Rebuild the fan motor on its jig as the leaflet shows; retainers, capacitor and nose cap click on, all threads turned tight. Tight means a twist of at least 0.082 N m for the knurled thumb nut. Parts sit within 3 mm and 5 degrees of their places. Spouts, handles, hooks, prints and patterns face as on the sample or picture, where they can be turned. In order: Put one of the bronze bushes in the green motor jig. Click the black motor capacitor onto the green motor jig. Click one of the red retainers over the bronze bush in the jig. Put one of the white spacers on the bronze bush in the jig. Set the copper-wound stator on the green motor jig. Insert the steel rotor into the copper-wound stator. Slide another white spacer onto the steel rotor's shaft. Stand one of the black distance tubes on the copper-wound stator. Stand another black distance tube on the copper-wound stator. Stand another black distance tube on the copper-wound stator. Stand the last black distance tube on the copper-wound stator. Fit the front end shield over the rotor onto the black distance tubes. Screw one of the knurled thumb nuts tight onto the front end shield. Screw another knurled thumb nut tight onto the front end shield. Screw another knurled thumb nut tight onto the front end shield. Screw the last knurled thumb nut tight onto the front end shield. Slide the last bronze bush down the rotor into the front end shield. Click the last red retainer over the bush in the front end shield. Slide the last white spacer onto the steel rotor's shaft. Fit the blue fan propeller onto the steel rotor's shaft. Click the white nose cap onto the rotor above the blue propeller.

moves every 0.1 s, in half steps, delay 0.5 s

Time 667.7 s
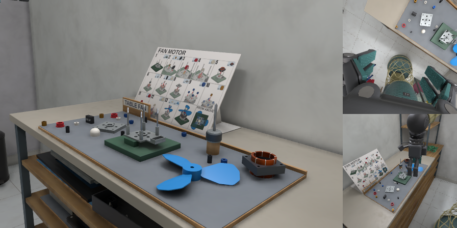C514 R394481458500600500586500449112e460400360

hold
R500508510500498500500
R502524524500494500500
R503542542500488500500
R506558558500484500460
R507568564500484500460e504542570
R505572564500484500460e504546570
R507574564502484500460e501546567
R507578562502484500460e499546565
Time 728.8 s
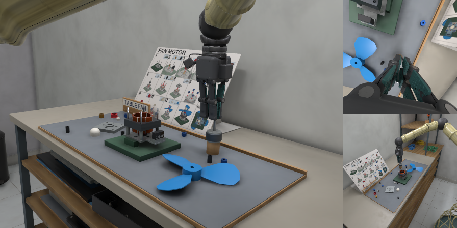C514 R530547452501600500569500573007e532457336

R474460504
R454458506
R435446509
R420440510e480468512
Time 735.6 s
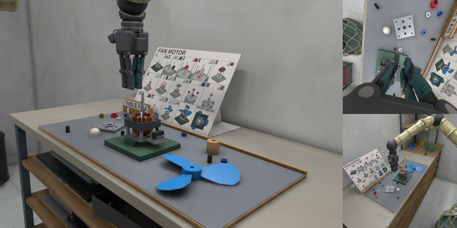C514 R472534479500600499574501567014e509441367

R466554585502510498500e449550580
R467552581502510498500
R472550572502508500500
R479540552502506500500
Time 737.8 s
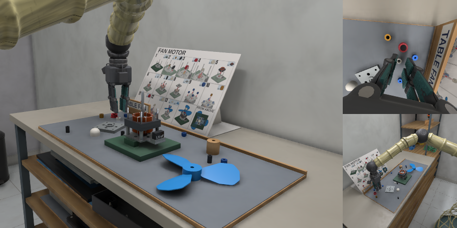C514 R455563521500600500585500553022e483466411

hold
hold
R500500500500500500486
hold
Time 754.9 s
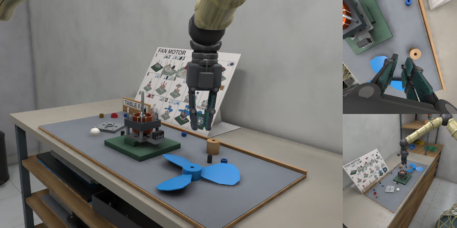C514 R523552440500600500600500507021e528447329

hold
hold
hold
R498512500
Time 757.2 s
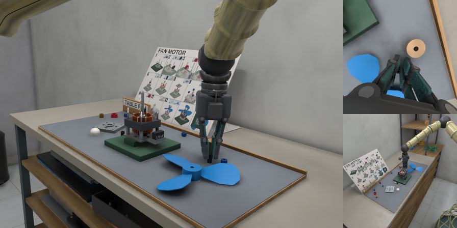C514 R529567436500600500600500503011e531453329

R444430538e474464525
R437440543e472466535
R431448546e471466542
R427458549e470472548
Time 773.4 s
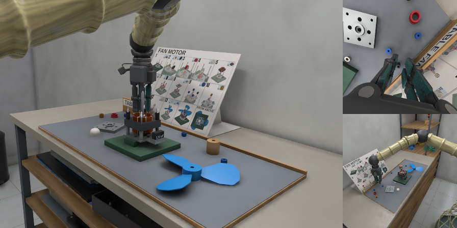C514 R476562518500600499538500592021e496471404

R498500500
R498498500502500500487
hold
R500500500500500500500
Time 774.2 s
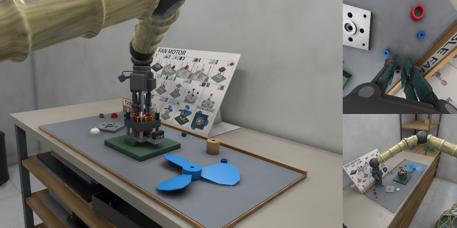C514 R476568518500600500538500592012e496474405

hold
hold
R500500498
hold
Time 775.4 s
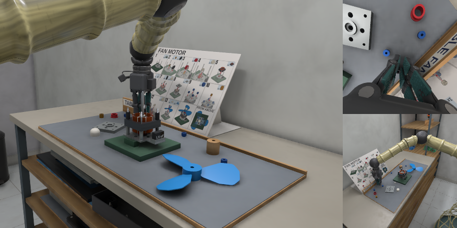C514 R476568518500600500538500592011e497474404

R504424418498488502500
R504424416498488502500
R503426414498488500500
R503430412498488500500e531462420
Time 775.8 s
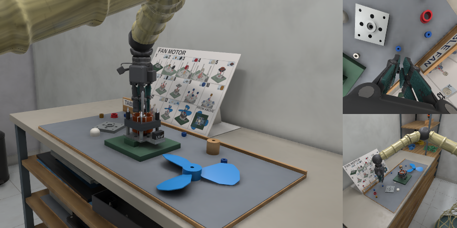C514 R477558509501600501534499594011e502465396

R503434410498488500500e532470415
R504438408498486500500e530472414
R504446404498486500500e529478412
R503456402498486500500e531486409
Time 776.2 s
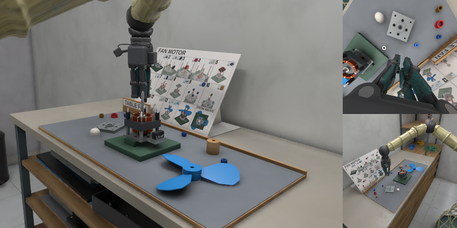C514 R478542491500600501526499596011e510454379

R504478406496486501500
R503504414496488501500
R503536435498492500500
R502560455498494500500e525528471
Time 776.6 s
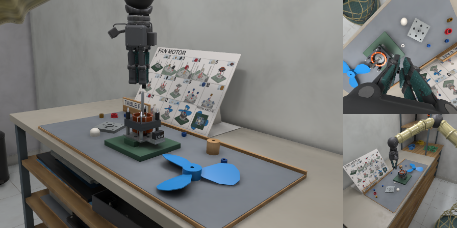C514 R479527472501600501517499599011e517446360

R502564477
R501556492
R498532498
hold
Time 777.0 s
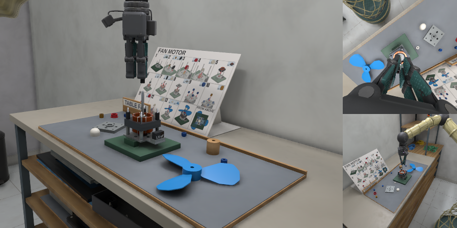C514 R480522452501600500507499600011e523444341

hold
R500498500
hold
hold
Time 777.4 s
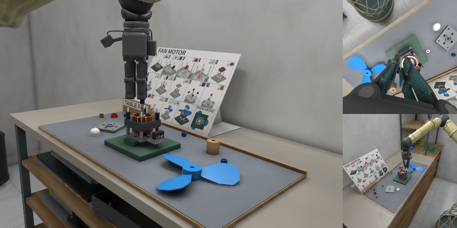C514 R480535446500600500505500600011e527449338

hold
R498498502
hold
hold
hold
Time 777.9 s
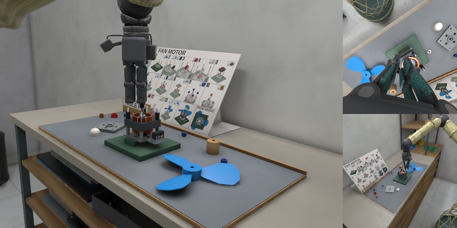C514 R480536445500600500505500600011e527449338

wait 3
R498510498
R498520498
R498520500
R500512500
R500506500
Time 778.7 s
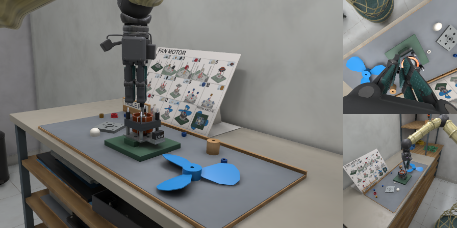C514 R480536446500600500505500600011e527449339

hold
hold
hold
R500508500
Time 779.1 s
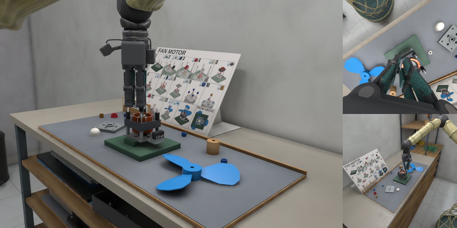C514 R480539445500600500505500600011e527450339

R500518500e507514503
R500526500
R500526500
R500522498500500500500
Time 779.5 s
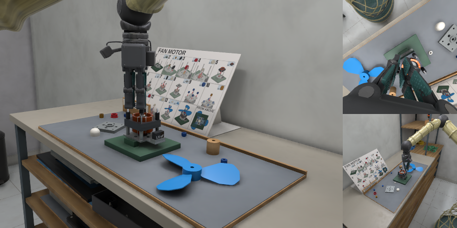C514 R480540445500600500505500600011e527450340

R500516500
R500508500
hold
hold
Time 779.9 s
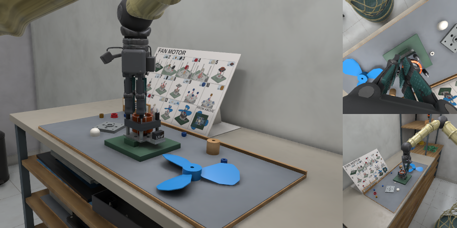C514 R480544445500600500505500600011e528452340

R500500500500500500507
hold
hold
hold
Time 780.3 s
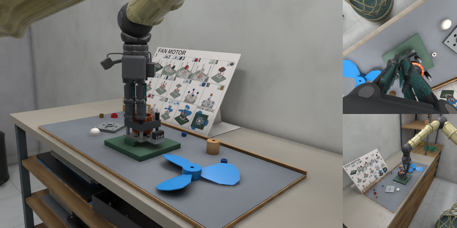C514 R480547445500600500505500600011e529453341

hold
hold
R498484500
R498464500
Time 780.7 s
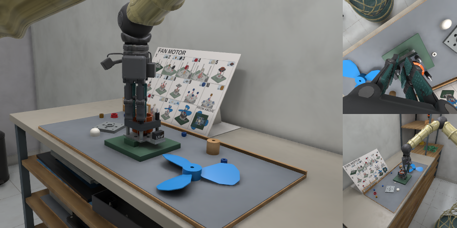C514 R480547445500600500505500600018e529453341

R496436501e492480487
R493420507e488474490
R489418520500502500500e482468503
R479434532500506500500e477470522
R472460548500508500500e473476543
R466488559500510500500e468484562
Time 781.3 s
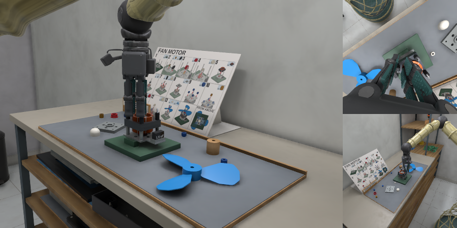C514 R480544445500600500505500600018e528452340

R462516572500512500500e467494579
R458538576500512500540e466504587
R458554576500512500540e466512587
R460560572500512500540e466520585
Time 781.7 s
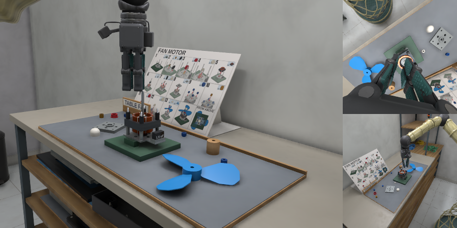C514 R477527449500600500507500600018e524446341

R461566570502512500540e467524581
R463570565502512500532e469530578
R464572563502510500500e468532575
R468576560502510500500e468536573
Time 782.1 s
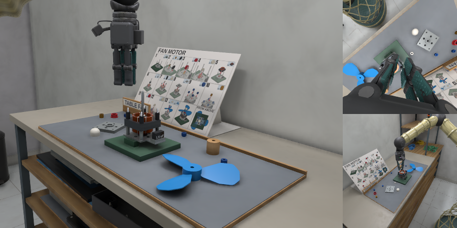C514 R469529464500600499515501599018e517444357

R469574556502510500500e471540566
R472566550502508500500
R480554536502506500500
R489538520502504500500
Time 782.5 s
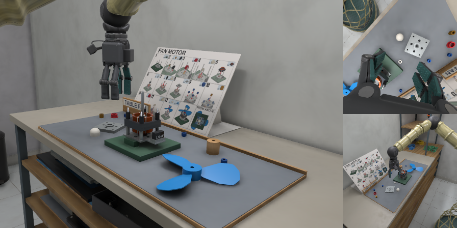C514 R461543479500600499524501597089e510449375

R495520509
R498506502
hold
hold
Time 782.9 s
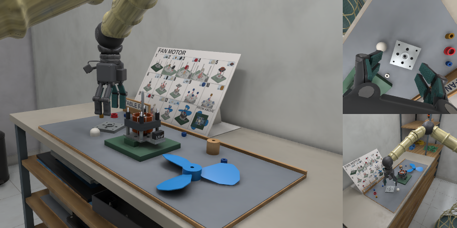C514 R453560492500600499531501595090e501458393

hold
hold
hold
R500512498
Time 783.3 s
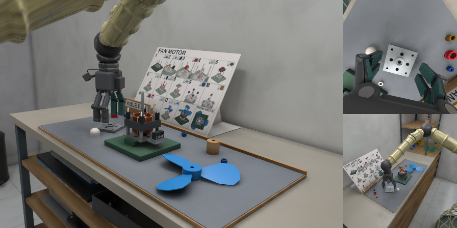C514 R452564494500600499532500595090e500460394

R500526498
R500532500
R500528500e505518505
R500520498
R500510500
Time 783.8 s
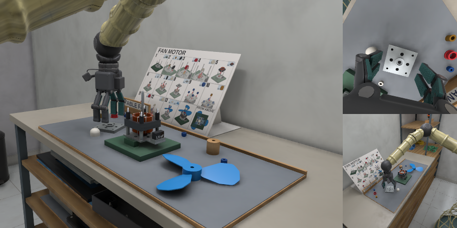C514 R452565494500600500532500595090e500460394

R498502500
R498500500
R500500500500500500482
hold
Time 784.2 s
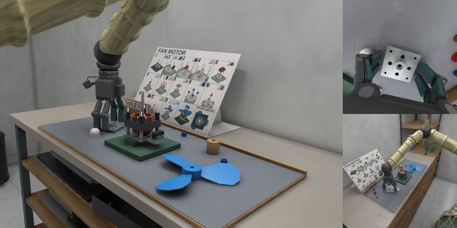C514 R452571494500600500532500595090e501463396

hold
hold
hold
R500500500500500500493
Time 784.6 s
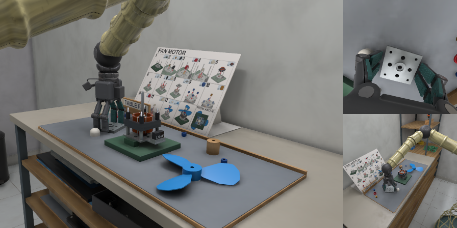C514 R452571494500600500532500595090e501463396

hold
hold
hold
hold
R500500500500500500504
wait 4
R500474498
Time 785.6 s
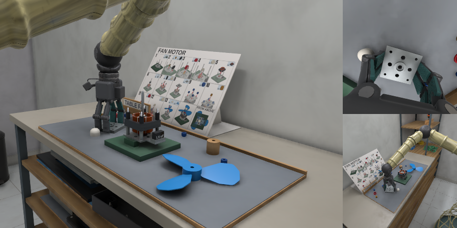C514 R452572494500600500532500595079e501463396

R501444496
R507416491500504500500e505460471
R511402484500506500500e511456459
R522398474500508500500e515450449
R530402462500512500500e518450440
R538410449498516500500e523452431
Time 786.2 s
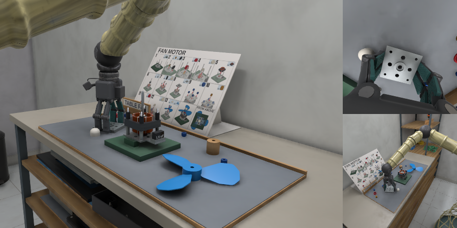C514 R452570494500600500532500595079e501462395

R546422439498518500500e527458424
R555436432498522500500e532464417
R560450425498524500500e536470413
R563464420498524500500e537476408
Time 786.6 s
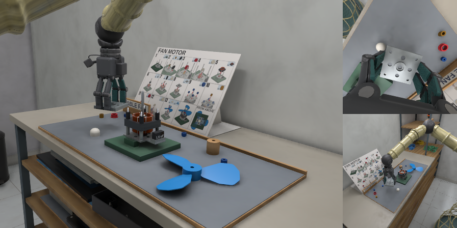C514 R455550491500600500536500593079e503452387

R565476418498526500500e535484409
R558490425498524500500e532494417
R550500437498520500500e527500432
R534510460498512498500e517502458
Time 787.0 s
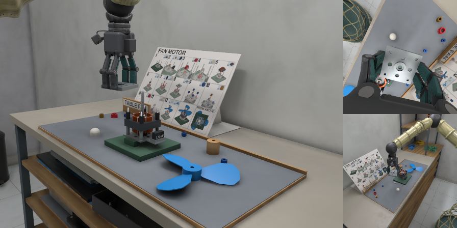C514 R465533478500600500549500587079e509443370

R517514479500506498500
R505510491
R502504498500502500500
R500500500
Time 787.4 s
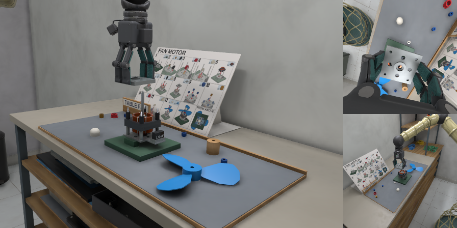C514 R479527461500600500564500577079e517439350

hold
hold
hold
hold
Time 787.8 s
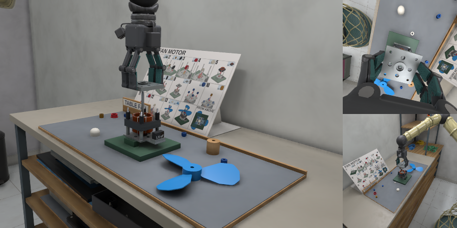C514 R484529455500600500568500573079e520440344

hold
R498516502
R498532502498498500500
R498550502
R500556502500500500500e509520515
R500550500e508520513
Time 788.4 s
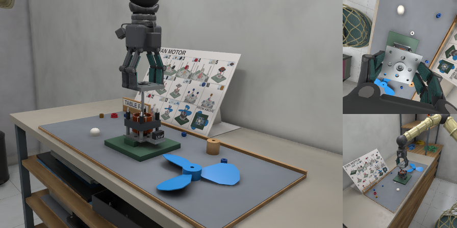C514 R484529455500600500569500572079e520440344

R500540498e506516509
R498526498e503510508
R498514500e503506506
hold
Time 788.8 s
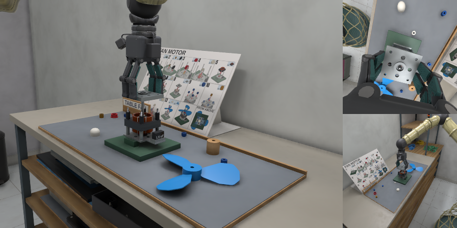C514 R484538455500600499568501573079e520442347

hold
hold
hold
hold
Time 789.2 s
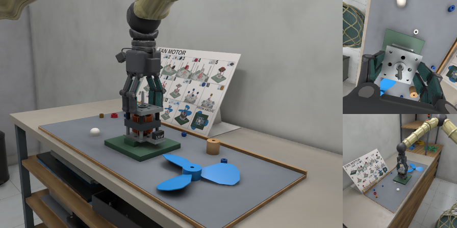C514 R484545455500600499569500573079e521445349

R500508500
R500514500
R498512500
R498502500
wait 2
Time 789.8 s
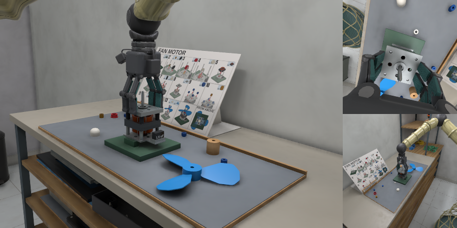C514 R484546455500600500569500573079e522445349

R500502500500500500510
R500502500500500500507
hold
hold
R498498500
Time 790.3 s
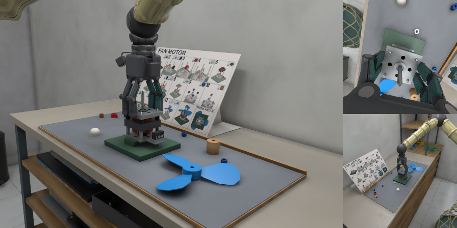C514 R484548455500600499568500573079e522446350

hold
hold
hold
R500484500
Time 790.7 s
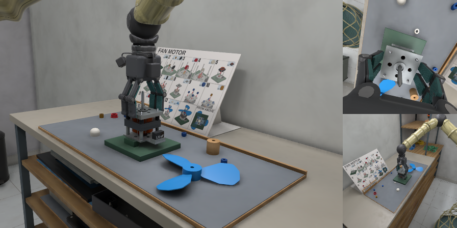C514 R484548455500600499568500573086e522446350

R500466500
R498438500e493482485
R497418505500502500500e489476484
R495410515500506500500e481470493
R489418530500510500500e473468511
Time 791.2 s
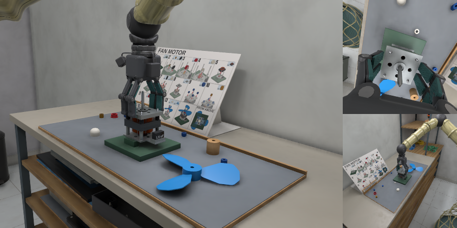C514 R484548455500600499568500573086e522446350

R486442547500516500500e469474534
R482474562500522498460e467486556
R479508579500528498460
R475532590500532500460
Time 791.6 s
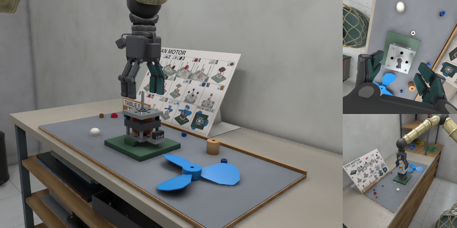C514 R484533456500600500569500572086e520442346

R475550590500532500461
R476560585500530500500
R479568581502530500500e466534585
R479572579502528500500e469542580
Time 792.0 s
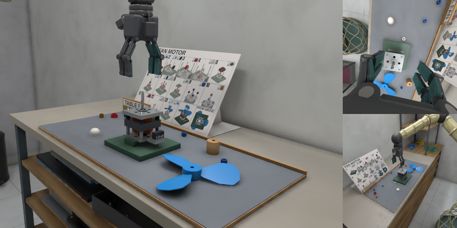C514 R480523467501600500579500562073e514437353

R480576574502526500500e467544577
R480578572502526500500e464546575
R481576566502524500500e465546569
R484572558502522500500e468546562
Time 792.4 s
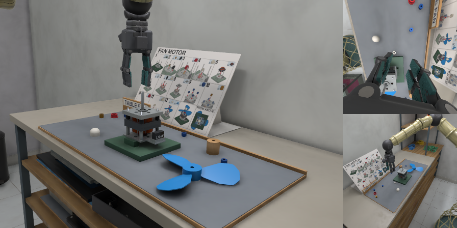C514 R475534486500600498591501541046e504439373

R489560542502516498500e477540545
R495542527502510498500
R498520511
R498506502
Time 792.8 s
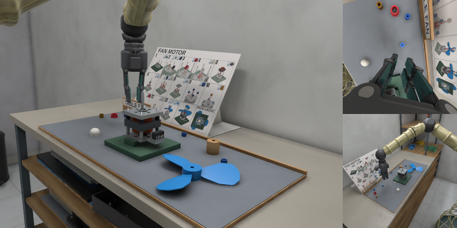C514 R470552504500600499598501520022e495452395

hold
hold
hold
hold
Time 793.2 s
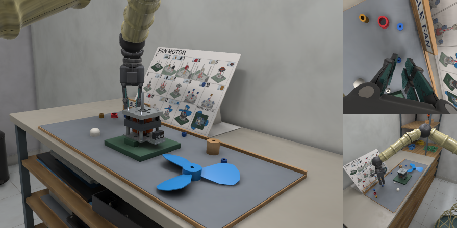C514 R468562511500600499599500512022e491458402

hold
R498514498
R495526497
R496532499
R498528500
R498520500
R498510500
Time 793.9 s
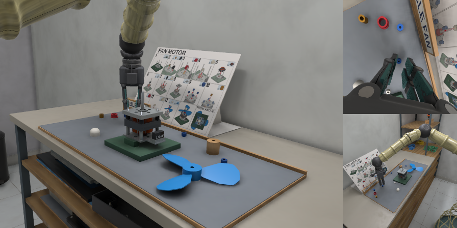C514 R468562511500600499599500512022e491458402

hold
R500500498
R500500498502500502486
hold
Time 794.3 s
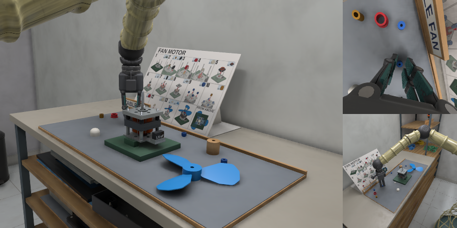C514 R468569511500600499599500512022e490461404

R500500500500500500500
hold
hold
hold
